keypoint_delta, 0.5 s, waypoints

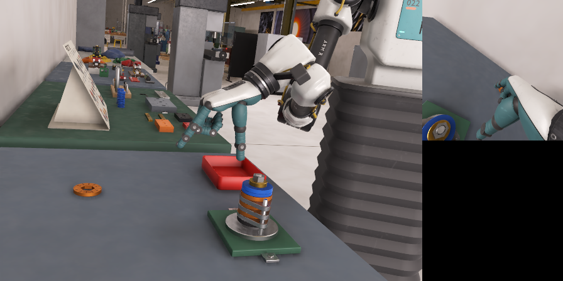R 22 194 701, -15 99 -7, -96 -17 -24, 72, tips 15 -12 123, 16 105 124, 6 44 74, -10 40 67, -21 39 59. Base. Camera 333, 3 25 97, 99 -11 0

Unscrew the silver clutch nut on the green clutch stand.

R567483448534489491535519549t500500500i500500500m500500501r500500499l499500501 B500500500
